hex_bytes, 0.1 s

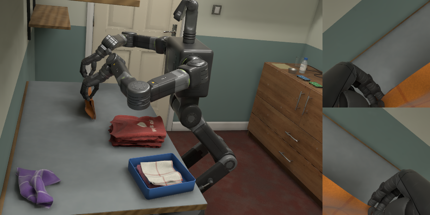R -319 644 1769, -2 100 -6, -96 -3 -28, 0, tips 17 44 122, 22 57 126, 4 54 124, -12 50 121, -27 52 109. L -267 665 1550, -5 100 4, 97 3 23, 0, tips 16 -43 122, 21 -57 125, 4 -57 125, -13 -52 122, -28 -55 109. Base. Camera 784, 5 40 92, 99 -13 0

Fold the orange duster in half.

7CB82C81C800800800FFF80080080080080080080080080080080080080080080082E7D6816800800800FFF800800800800800800800800800800800800800800800800800800
